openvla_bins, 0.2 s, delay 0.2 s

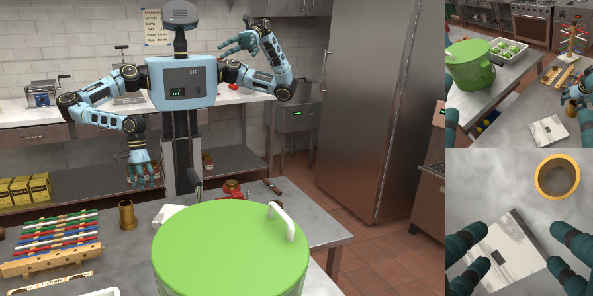R -295 136 1161, 11 99 10, -60 -2 80, 53, tips 19 -35 131, 19 35 131, -19 35 131, -19 -35 131. L 53 -356 1145, -48 60 -64, -84 -10 53, 112, tips 19 66 131, 19 -66 131, -19 -66 131, -19 66 131. Base. Camera 733, -1 -92 -38

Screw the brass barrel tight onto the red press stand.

122 133 127 138 123 128 122 128 128 128 128 128 128 128 128 128 128 128 128 128 128 128 128 128 128 255 128 128 128 128 128 128 128 128 128 128 128 128 128 128 128
